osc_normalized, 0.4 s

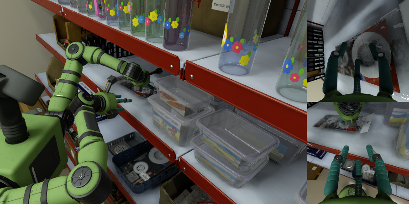R 324 282 417, 38 83 -40, 88 -19 44, 51. L 386 534 391, 16 79 -59, 79 -46 -41, 62. Camera 535 -521 913, -9 85 -51, 99 13 4

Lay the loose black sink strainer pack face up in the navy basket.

[0.000, 0.000, 0.000, 0.000, 0.000, 0.000, 0.01, 0.053, -0.087, -0.001, 0.025, -0.004, -0.430, -0.22]
